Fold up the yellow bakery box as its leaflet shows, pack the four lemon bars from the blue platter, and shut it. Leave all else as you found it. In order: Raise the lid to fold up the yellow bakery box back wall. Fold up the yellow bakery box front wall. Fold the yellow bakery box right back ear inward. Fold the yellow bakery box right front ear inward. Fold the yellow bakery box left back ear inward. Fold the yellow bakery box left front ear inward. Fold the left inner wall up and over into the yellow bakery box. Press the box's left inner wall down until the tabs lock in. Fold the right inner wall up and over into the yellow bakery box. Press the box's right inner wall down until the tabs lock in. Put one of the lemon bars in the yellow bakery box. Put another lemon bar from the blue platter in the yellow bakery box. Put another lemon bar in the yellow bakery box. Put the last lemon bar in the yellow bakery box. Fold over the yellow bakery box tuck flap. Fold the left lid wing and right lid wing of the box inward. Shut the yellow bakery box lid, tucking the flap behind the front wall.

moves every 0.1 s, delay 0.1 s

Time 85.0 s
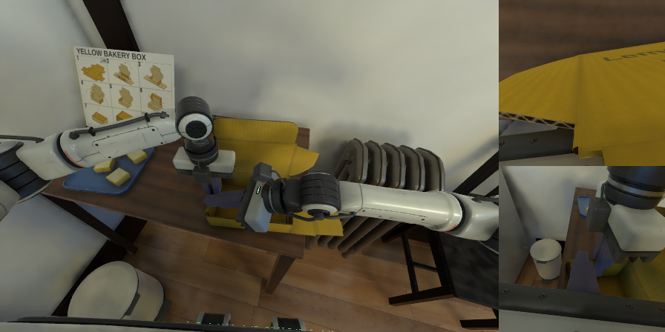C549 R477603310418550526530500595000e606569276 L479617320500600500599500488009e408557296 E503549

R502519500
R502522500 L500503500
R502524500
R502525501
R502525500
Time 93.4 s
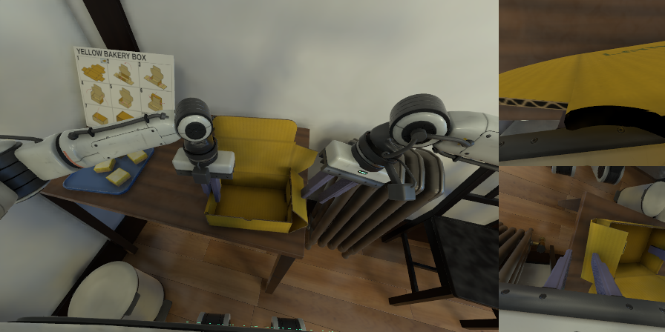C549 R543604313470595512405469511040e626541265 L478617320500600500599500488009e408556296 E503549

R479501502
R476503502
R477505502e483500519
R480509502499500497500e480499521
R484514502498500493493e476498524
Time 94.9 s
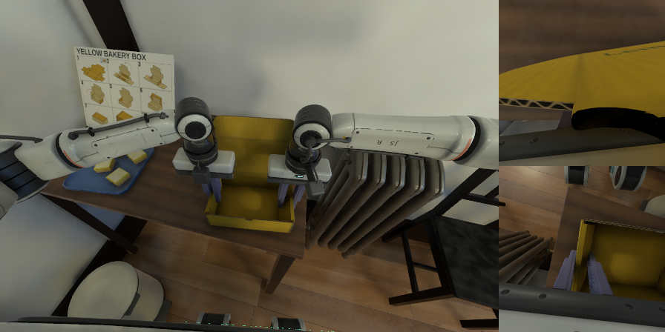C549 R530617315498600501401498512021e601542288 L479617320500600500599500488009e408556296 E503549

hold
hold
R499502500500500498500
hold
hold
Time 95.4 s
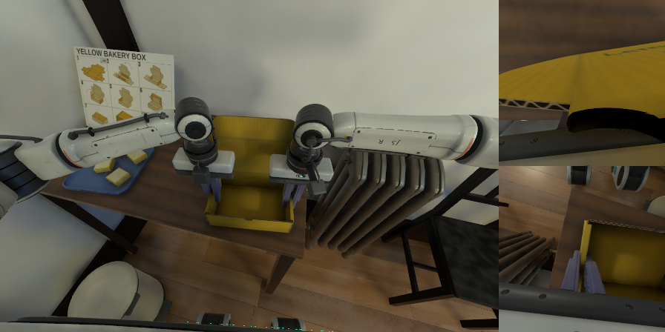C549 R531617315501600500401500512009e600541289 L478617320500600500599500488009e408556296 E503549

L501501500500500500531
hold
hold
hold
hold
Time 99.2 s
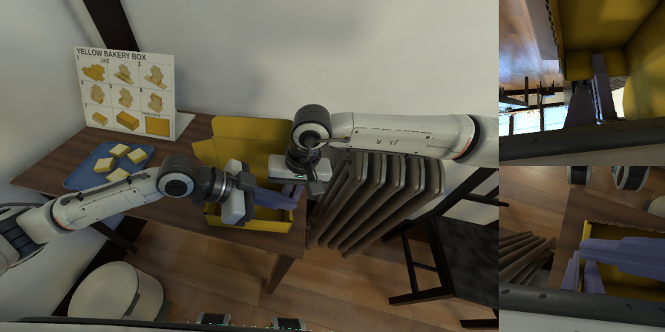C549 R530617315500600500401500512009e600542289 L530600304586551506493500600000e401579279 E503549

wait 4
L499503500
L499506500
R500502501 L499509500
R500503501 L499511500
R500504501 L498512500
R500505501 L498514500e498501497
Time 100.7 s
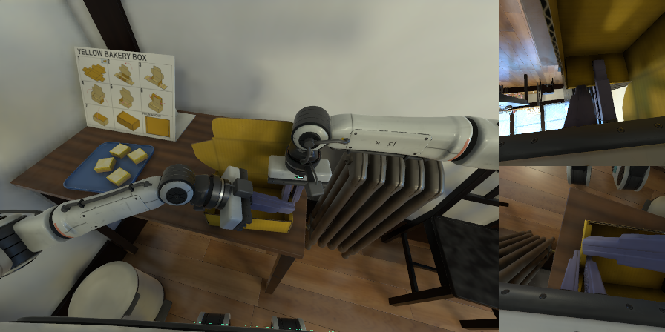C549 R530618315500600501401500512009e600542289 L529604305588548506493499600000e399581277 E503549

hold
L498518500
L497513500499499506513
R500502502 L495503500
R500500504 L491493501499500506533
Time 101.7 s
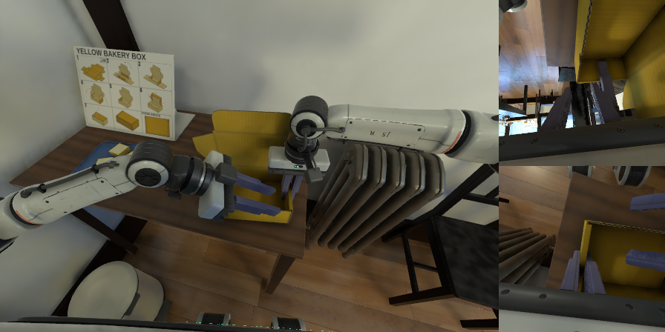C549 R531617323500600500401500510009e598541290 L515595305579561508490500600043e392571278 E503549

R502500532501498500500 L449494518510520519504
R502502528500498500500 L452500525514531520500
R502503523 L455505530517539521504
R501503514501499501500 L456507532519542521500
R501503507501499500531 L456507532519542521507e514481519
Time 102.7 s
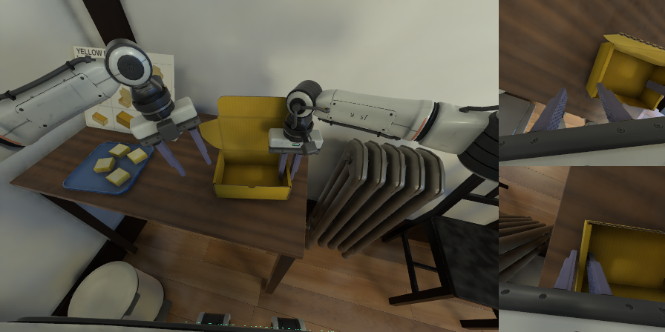C549 R532618340500600501400500506040e591542293 L463597336513599505596487524063e394548289 E503549

R499484497 L448504522513521513500
R500471494 L444502516509510507500
R501461493499501501500 L441501511506501503500
R505457494497506506500 L440500509504497501500e473493469
R510460497495511513500 L440500508504496500500
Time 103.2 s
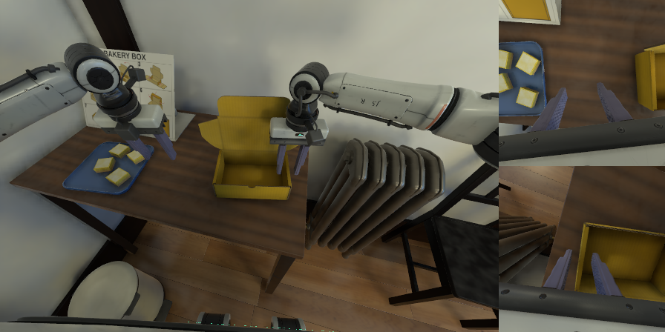C549 R533604338498600500400498508040e595535291 L433598346500598522600500498063e381545276 E503549

R518466501491519522500 L440499508504496500500
R523471505488525528500 L439500508504496501500
R526474507487528532500 L440500509504496501500
R527475507487529533500 L440500509505496500500
R526476507485530531500e535514465 L443501509505496500500
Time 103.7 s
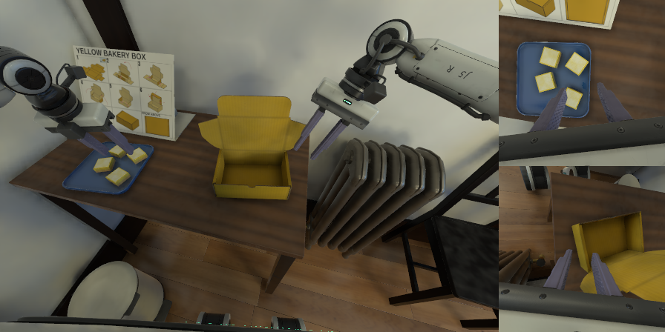C549 R542588339457590493418464545040e612539281 L403598350498596528600500505063e373543264 E503549

R523477507482530527500 L448506508504496501500
R516481506475530520500 L463515507502497501500
R510487505467528514500 L478522506
R506490505461526509500 L491521505501499500500
R504492504458525507500 L498516503
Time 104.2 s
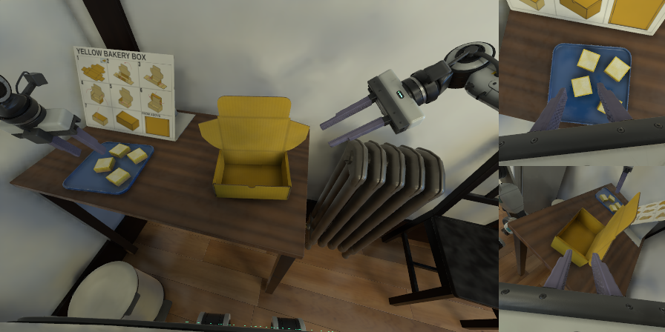C549 R553577342420561501477469592040e623544269 L380603355497594533600500510063e370544258 E503549

R503492503457525506500 L500508501
R503492503457526506500
R503492504457526506500
R503492505456526506500
R503492504456525506500e504495495
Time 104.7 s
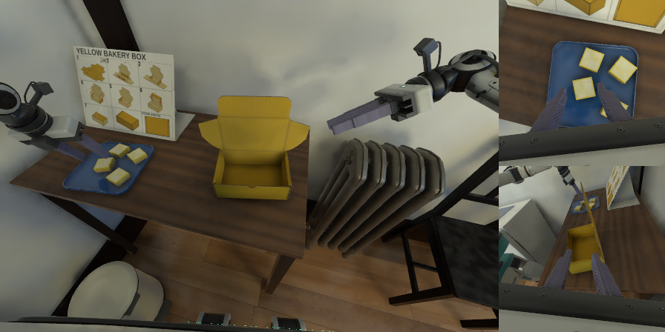C549 R555572344412547497522546586040e621544271 L379608355497594534599500511063e370545258 E503549

R503492504456525506500
R500492505456523506500
R497493506454519507500
R494493508453515508500
R490493510452512509500
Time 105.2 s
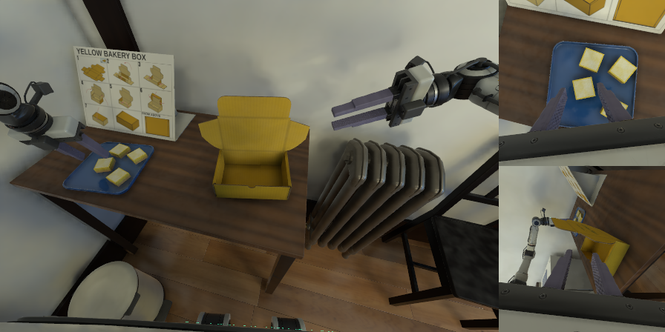C549 R555568347406534502534594499040e620542272 L379608355497594534599500511063e370545258 E503549

R488493510451510510500
R488493510451509510500
R488493510451509510500e485505512
R488493510451510510500e493504505
R488493510453510510500e499504501
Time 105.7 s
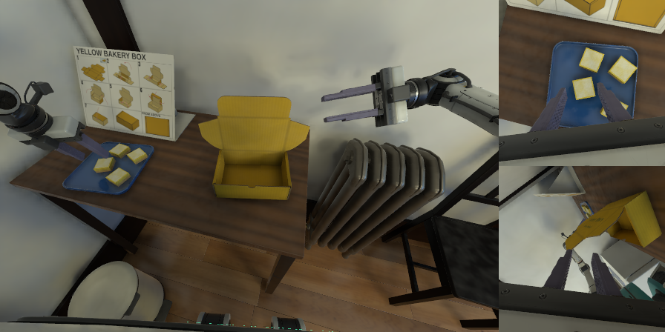C549 R550564352401515497512565425040e613545279 L379608355497594534599500511063e370545258 E503549

R489494509456509509500
R493495507467506507500
R496497505479504504500
R498499502490502502500
hold
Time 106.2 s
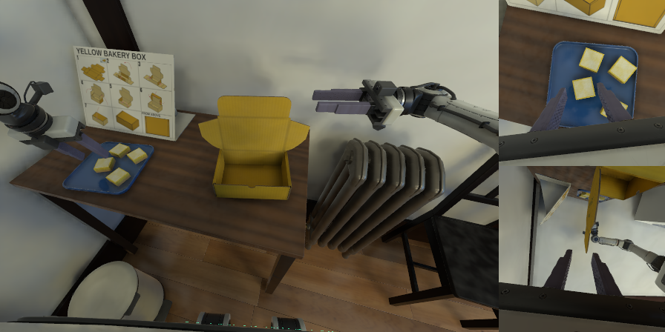C549 R545561356400501506494503400040e613546279 L379608355497594534599500511063e370545258 E503549

hold
hold
L501504501
L501509501500499501497
L501517501500497501500
L501521502500496500500
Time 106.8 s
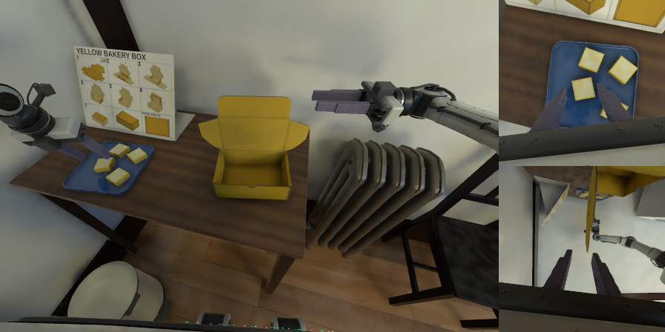C549 R545561356400500506494500400040e613546279 L379609356496594534599500511063e371545259 E503549

L501522503500496500500e502502503
L501518502
L500512502500499500497
L499508501
hold
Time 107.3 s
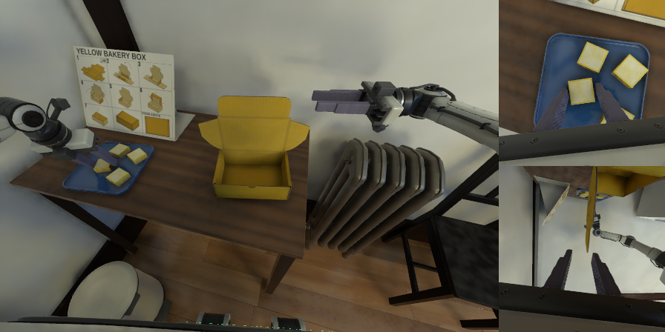C549 R545561356400500506494500400040e613546279 L380619357494594533599500516057e372547261 E503549

L500500500
L500500500501500500497
hold
L500500500500500500497
hold
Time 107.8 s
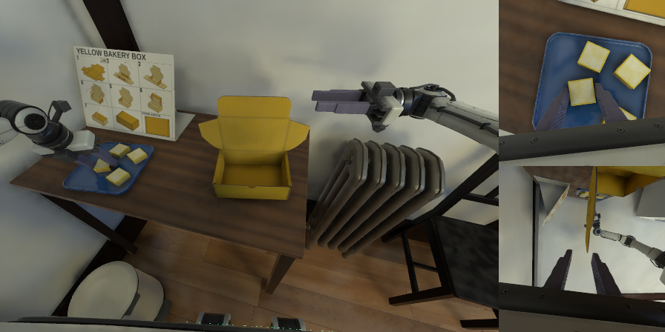C549 R545561356400500506494500400040e613546279 L380620357494594534599500517050e372547260 E503549

L500500500500500500497
hold
L500500500500500500497
hold
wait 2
L500495499
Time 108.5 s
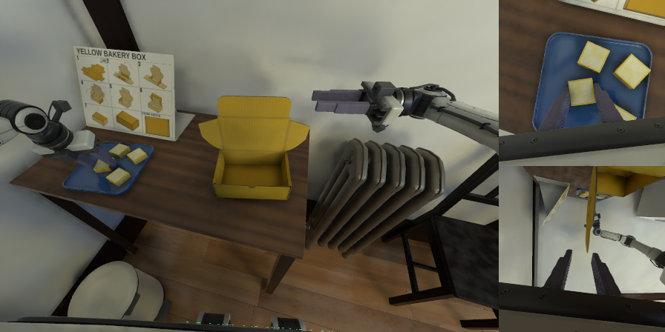C549 R545561356400500506494500400040e613546279 L380620357494594534599500517046e372547260 E503549

L500488498
L501476497
L503465495
L509460493499501500500
L516462491
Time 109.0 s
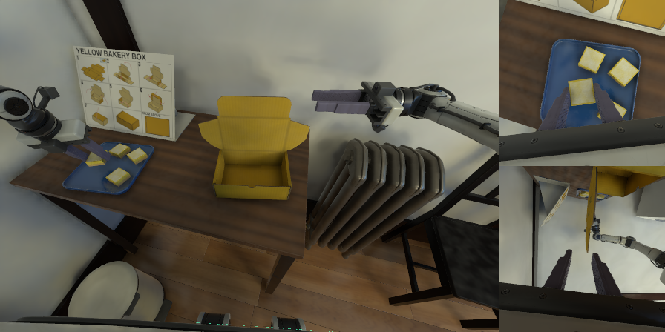C549 R545561356400500506494500400040e613546279 L381608355494594534599500517046e371545259 E503549

L532473491498503500500
L546486491496504500500
L555494492495505500500
L557497492496505499500
L558498491496505499500e511502521
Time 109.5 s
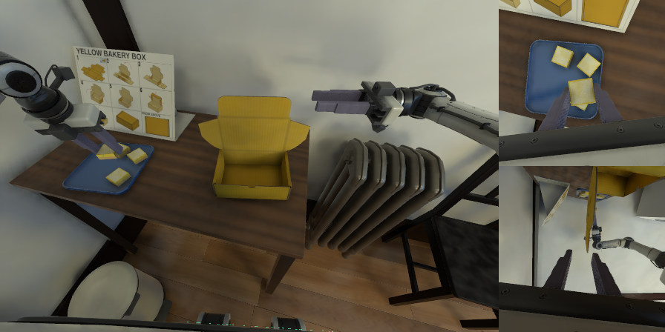C549 R545561356400500506494500400040e613546279 L403598350496596529600501510046e372543262 E503549

L558498490496505499500e515500526
L559498491496505500500e517501527
L559498491496505499500
L558497491496505499500
L558498491496505499500
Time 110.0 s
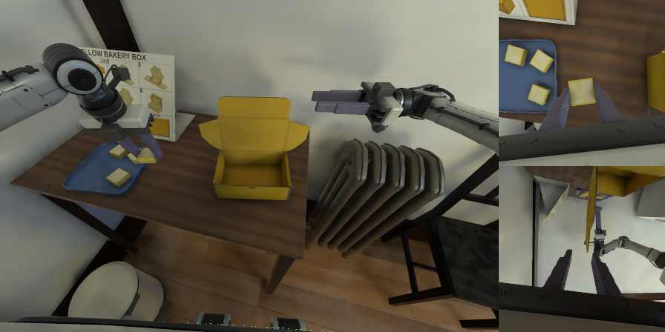C549 R545561356400500506494500400040e613546279 L434597345499597522600501501046e381545276 E503549

L559499493497504499500
L559500495498503499500
L558501498500502500500e537500529
L558502501502501500500e539498527
L559502502503500499500
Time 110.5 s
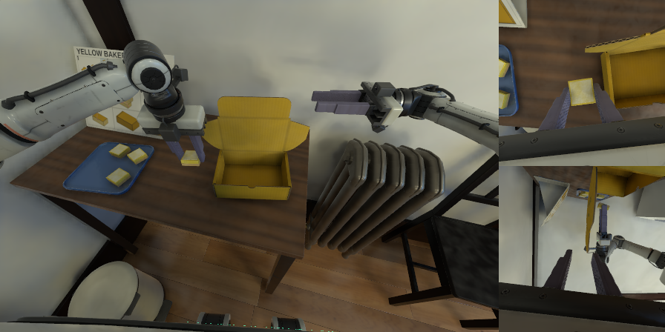C549 R545561356400500506494500400040e613546279 L466597342500598519600501495046e399547293 E503549

L559502501503500499500
L558502502503501499500
L558502502503501499500
L557502501503500500500
L553502501504500500500
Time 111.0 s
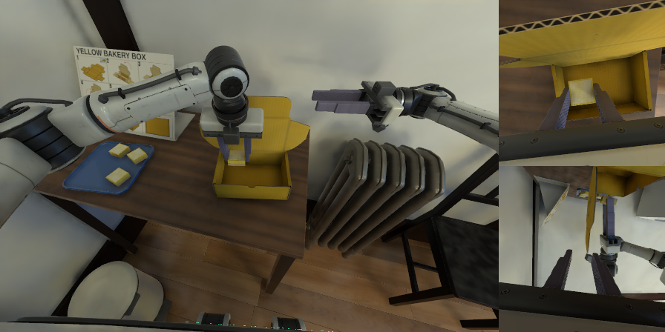C549 R545561356400500506494500400040e613546279 L498598342501597524600501495046e424547304 E503549

R500500500 L539502501e533497504
L524501501e521495502
L511500501501500499500e510498501
hold
L500500500
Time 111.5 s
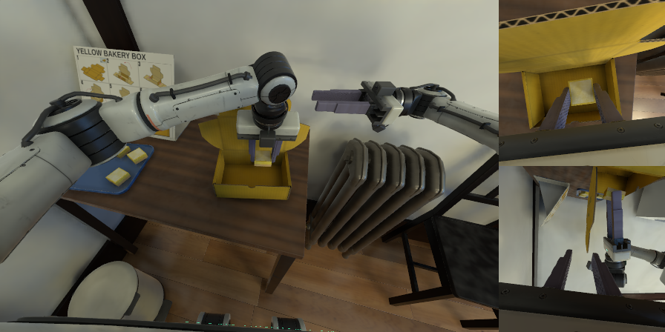C549 R545561356400500506494500400040e613546279 L513598342501596527600501495046e441545306 E503549

hold
L500501500
L501505502501500500500
L502510504502500500500
L503519508503500499500
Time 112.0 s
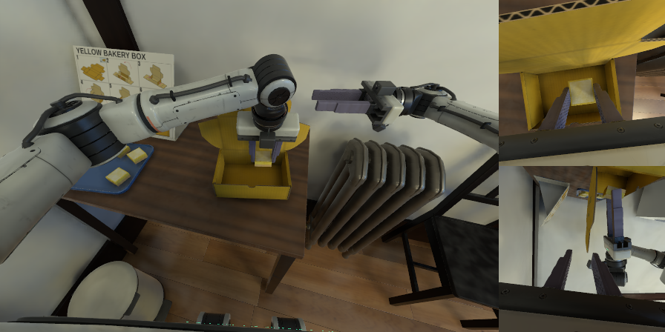C549 R545560356400500506494500400040e613546279 L514600343501596529600501495046e441547306 E503549

L504528511504500499500
L504533510504500499500
L504532508503500499500
L502527505
L501521503
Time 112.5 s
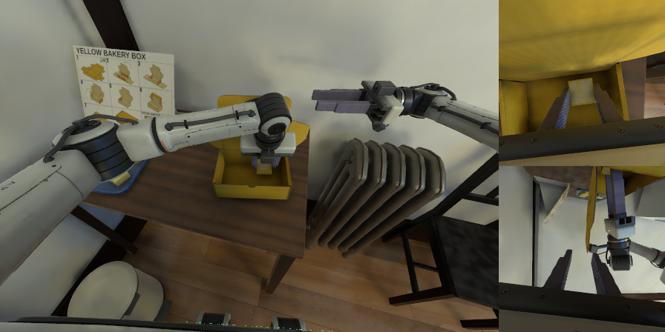C549 R545560356400500506494500400040e613546279 L516615347502594534600499495046e442554304 E503549

L500512501
L500506500501500500511
hold
L500501500500500500500
hold
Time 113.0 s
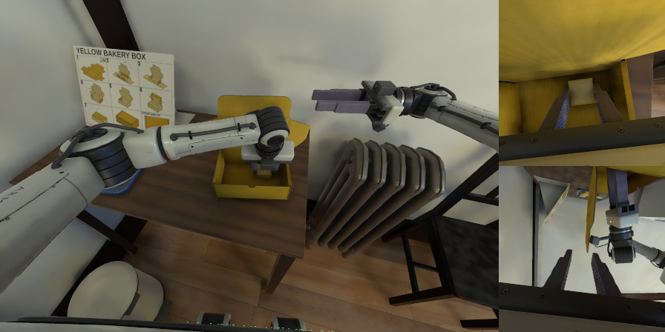C549 R545560356400500506494500400040e613546279 L516620348502594535600500495054e442557304 E503549

hold
hold
L499494499
L499487498e498490502
L498474496498500500500
L496464492496500500500
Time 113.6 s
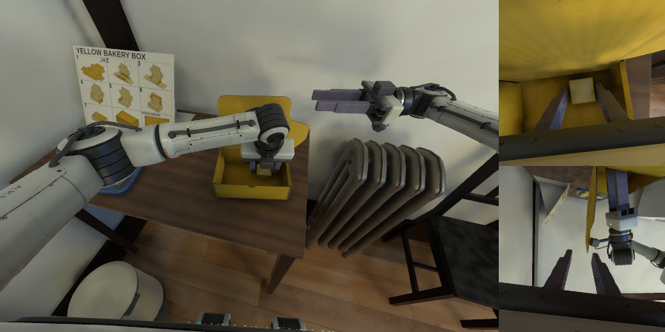C549 R545561356400500506494500400040e613546279 L516618348502594534600499495057e442555304 E503549

L488460488494500501500
L477463487492500501500
L463474491493500500500
L450487495495500500506
L443496497e450498490
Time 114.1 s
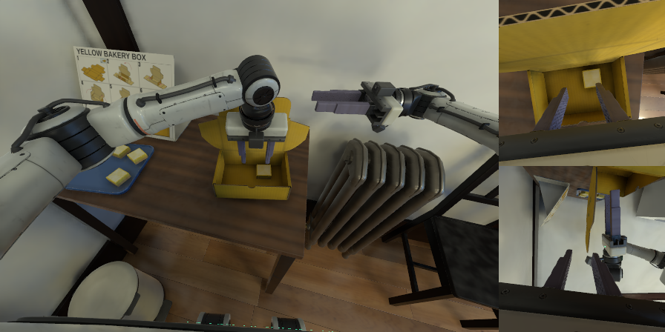C549 R545561356400500506494500400040e613546279 L503599342502597524600499495057e428548304 E503549

L441500498497500501500e450498486
L440500498497500501500e451498482
L439500498
L439500499498500500500
L440500501
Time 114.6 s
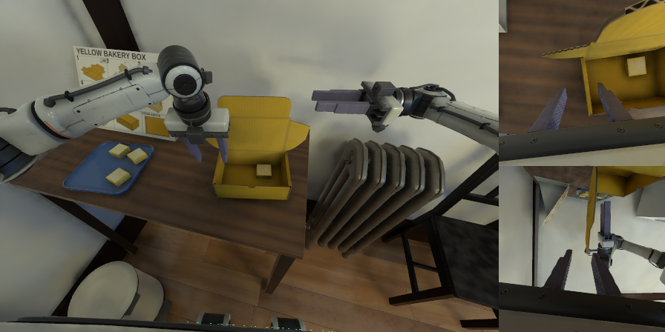C549 R545561356400500506494500400040e613546279 L473598342502598521600499494063e405547296 E503549

L442500505499502501500
L443500511500504501500
L443500518502506500500
L444501522503507499500
L444500523504507500500e481493479
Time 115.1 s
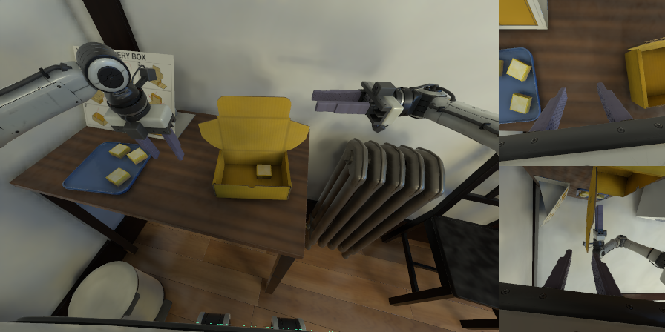C549 R545561356400500506494500400040e613546279 L439598348504598521599499487063e384546279 E503549

L444500523504507500500
L445499523504507500500
L445500524505508500500
L444500524505508500500
L444501523504507500500
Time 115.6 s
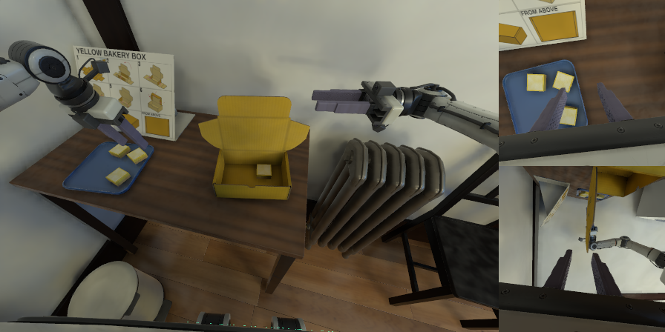C549 R545561356400500506494500400040e613546279 L408598361509596527596499473063e378545272 E503549

L448502522504507500500
L454506521504507500500
L469515516503505500500
L483523511
L494521507501501501500
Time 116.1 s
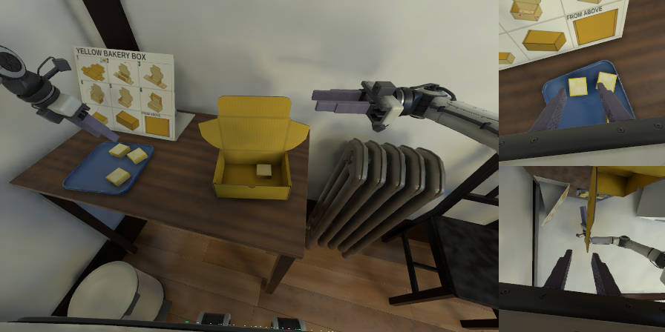C549 R545561356400500506494500400040e613546279 L386601371514594531593499463063e380546275 E503549

L499515504
L501508502
L501502501
hold
hold
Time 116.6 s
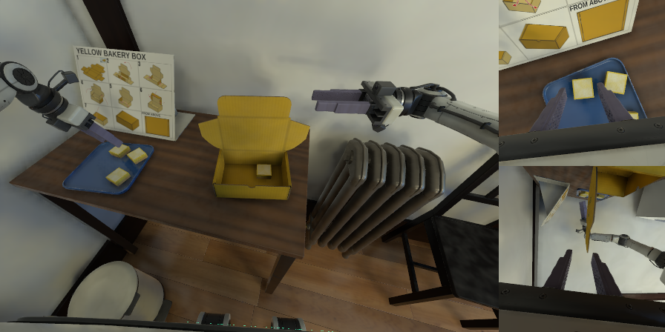C549 R545561356400500506494500400040e613546279 L384608373513594532593500462063e382548277 E503549

L500504500
L501509501500500500497
L501516501500501500500
L501520502500502500500e503504502
L501520503
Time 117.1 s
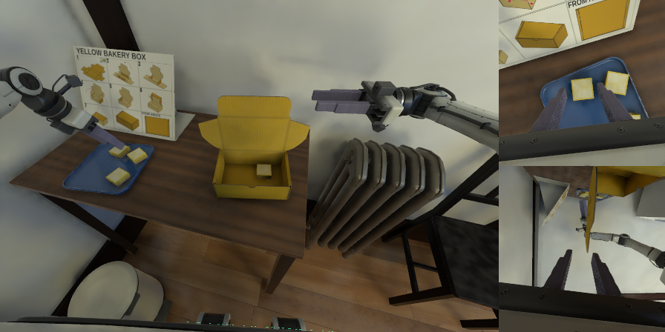C549 R545561356400500506494500400040e613546279 L385613373513594531592500461063e383550277 E503549

L501517502500501500497
L502512501
L501507501
L500503501
hold
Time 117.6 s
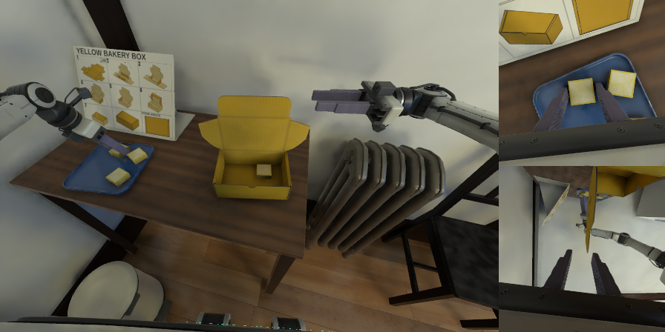C549 R545561356400500506494500400040e613546279 L385620374514594531592500460057e384552279 E503549

hold
L500500500500500500497
hold
hold
L500500500500500500497
hold
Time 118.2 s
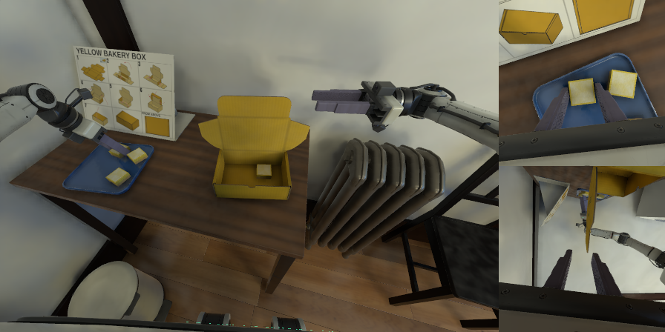C549 R545561356400500506494500400040e613546279 L385620374514594531592500460051e384552279 E503549

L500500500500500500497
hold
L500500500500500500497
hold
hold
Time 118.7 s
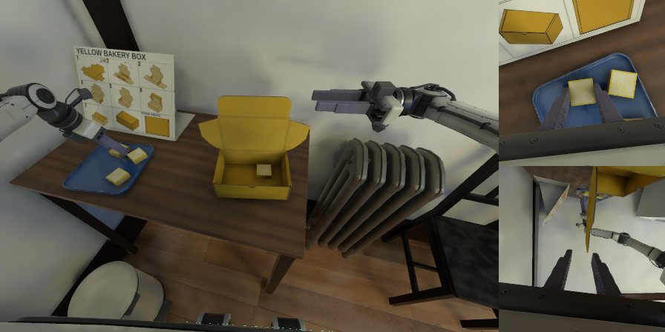C549 R545561356400500506494500400040e613546279 L385620374514594531592500460046e384552279 E503549

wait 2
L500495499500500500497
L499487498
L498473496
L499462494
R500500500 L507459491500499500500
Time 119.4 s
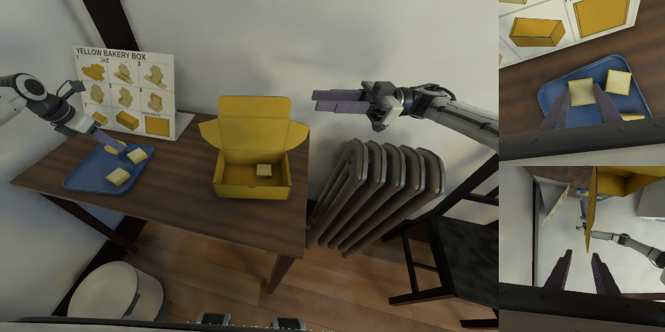C549 R545561356400500506494500400040e613546279 L385612373514594531592500460047e383550277 E503549

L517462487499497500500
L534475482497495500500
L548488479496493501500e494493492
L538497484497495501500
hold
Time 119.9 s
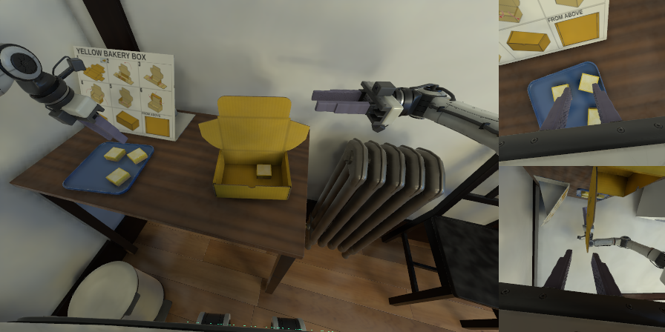C549 R545561356400500506494500400040e613546279 L401598364510595530595500468043e378545272 E503549

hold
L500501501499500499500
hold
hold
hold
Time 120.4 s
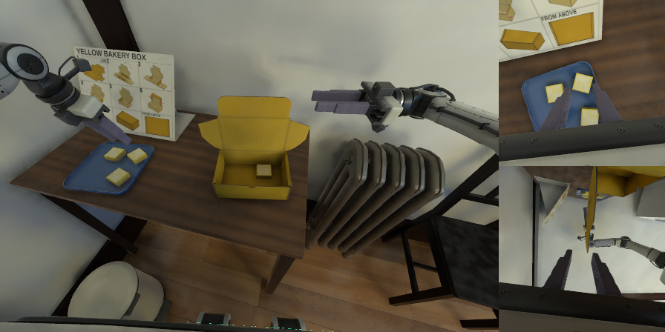C549 R545561356400500506494500400040e613546279 L402598363510595528595499469043e378544272 E503549

L493501501500499500513
L484503502501499500519
L471505504502498500500
L462508506503497499500
L463513507503497499500
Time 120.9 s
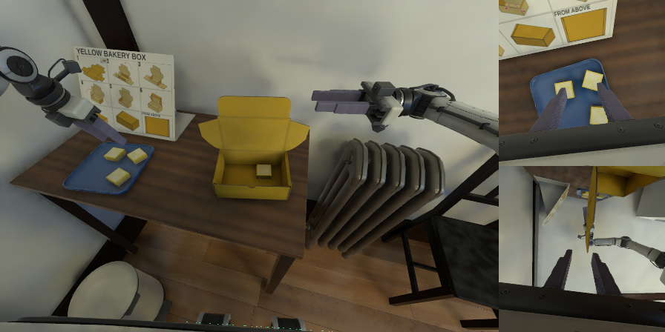C549 R545561356400500506494500400040e613546279 L393600365509595530596500471062e377545271 E503549

L471517506502497500500
L483517505
L494513503
L499508501
hold
